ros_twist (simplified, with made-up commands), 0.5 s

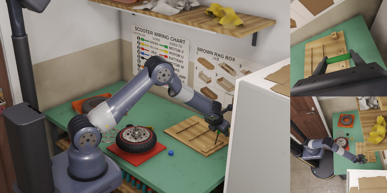R 702 -179 111, 59 18 -79, 4 -98 -20, 71. Base. Camera -595 -1011 1060, 62 64 -45, 72 -70 -1

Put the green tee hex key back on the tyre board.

twist: {linear: {x: 0.009, y: 0.032, z: 0.047}, angular: {x: -0.34, y: 0.12, z: 0.00}}
gripper: {position: 0.061}
cmd_vel: {linear: {x: 0.000, y: 0.000}, angular: {z: 0.000}}
